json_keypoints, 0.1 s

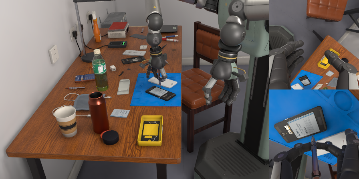R 432 -206 59, -9 -1 -100, 8 -100 0, 5, tips 0 -13 129, 23 81 144, 0 10 131, -23 81 144. L 472 291 216, 18 0 -98, 98 -2 18, 52, tips 0 36 145, 23 -34 146, 0 -34 146, -23 -34 146. Base. Camera 1056 971 770, -33 -80 -49, -90 42 -8
{"right": {"points": [443.1, -204.8, 178.6, 431.3, -193.1, 59.1, 433.3, -218.1, 59.1], "thumb": [0.0, -13.0, 129.0], "index": [23.0, 81.0, 144.3], "middle": [0.0, 9.8, 130.7], "ring": [-23.0, 81.0, 144.3]}, "left": {"points": [450.0, 291.0, 334.1, 507.6, 290.9, 222.8, 436.3, 292.0, 209.5], "thumb": [0.0, 35.9, 145.2], "index": [23.0, -34.2, 146.4], "middle": [0.0, -34.3, 146.5], "ring": [-23.0, -34.5, 146.2]}, "base": [0.0, 0.0, 0.000]}

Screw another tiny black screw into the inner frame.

{"right": {"points": [439.3, -209.9, 176.9, 433.6, -196.2, 57.4, 425.1, -214.3, 57.4], "thumb": [0.0, 8.8, 112.2], "index": [23.0, 81.5, 143.9], "middle": [0.0, -23.6, 98.3], "ring": [-23.0, 81.5, 143.9]}, "left": {"points": [450.2, 290.7, 334.2, 507.6, 290.6, 222.8, 436.5, 291.7, 209.6], "thumb": [0.0, 36.0, 145.1], "index": [23.0, -34.3, 146.3], "middle": [0.0, -34.0, 146.6], "ring": [-23.0, -34.3, 146.7]}, "base": [0.1, 0.0, 0.000]}
